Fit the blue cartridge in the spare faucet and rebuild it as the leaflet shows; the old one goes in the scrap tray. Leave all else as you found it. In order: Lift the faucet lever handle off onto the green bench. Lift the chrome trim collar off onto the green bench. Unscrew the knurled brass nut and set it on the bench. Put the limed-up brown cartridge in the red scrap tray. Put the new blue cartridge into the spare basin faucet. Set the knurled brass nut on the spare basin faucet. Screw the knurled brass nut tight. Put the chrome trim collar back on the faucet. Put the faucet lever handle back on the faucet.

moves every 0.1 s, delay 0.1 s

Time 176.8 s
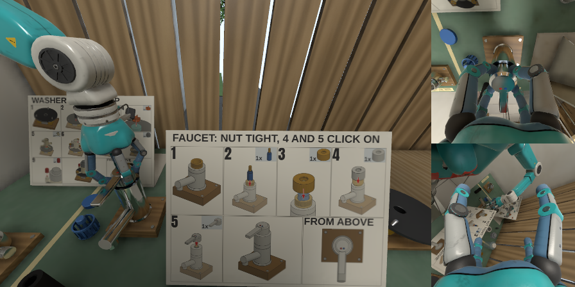C532 R543458276410542508500481598126t500427623i572500623m500572623r428500623e622492239 L447559315500600500573500568033t500523622i523500622m500476622r476500622e387466308

Lt500481491i474500486m500527486r527500486
Lt500499500i499500500m500501500r501500500
Lt500501500i501500500m500499500r499500500
Lt500502500i502500500m500498500r498500500
Lt500503499i503500499m500497499r498500499
Lt500507500i508500500m500492500r493500500
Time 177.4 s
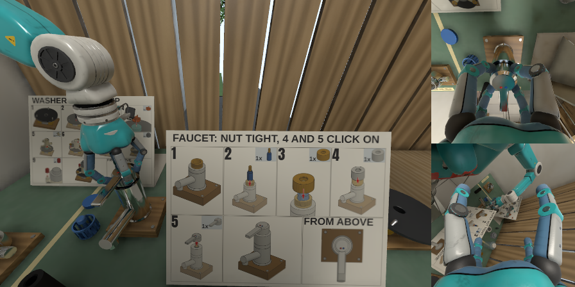C532 R543458276410542508500481598126t500427623i572500623m500572623r428500623e622492239 L447558315499600500573501568040t500527623i526500623m500473623r472500623e387466308

Lt500518500i516500500m500484500r483500499
Lt500515500m500486500r485500500
Lt500509500i511500500r490500500
hold
hold
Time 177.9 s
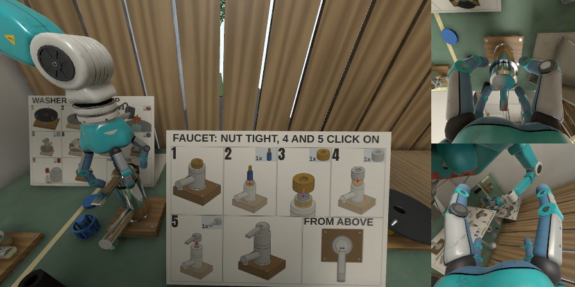C532 R543458276410542508500481598126t500427623i572500623m500572623r428500623e622492239 L447558315499600500573501568071t500542623i542500623m500458623r457500623e387465308

hold
L500493499
L500482499
L499473501502500500500e496482495
L497470503504500499500
L493468510510500499500
